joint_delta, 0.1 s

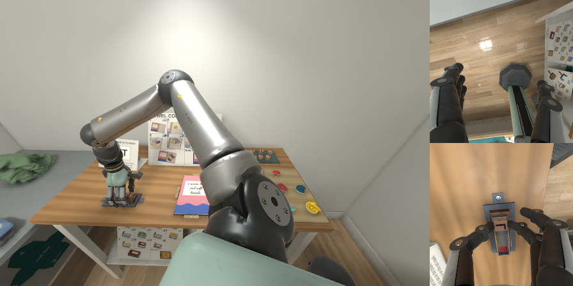R joints -55 140 36 94 -58 26 32, 562 -339 47, -2 2 -100, -29 96 3, 20, tips 0 -21 144, 23 41 147, 0 17 146, -23 52 147. L joints 144 30 -137 90 -78 44 -134, 552 278 264, 0 0 -100, 0 -100 0, 126, tips 0 76 145, 23 -74 147, 0 -74 147, -23 -74 147. Torso joints 670. Base. Head -71 33. Camera 84 -85 567, 27 -79 -55, -95 -32 0

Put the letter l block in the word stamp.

R500500500500500500500509t500494500i500493500m500503499r500493500 B500500500
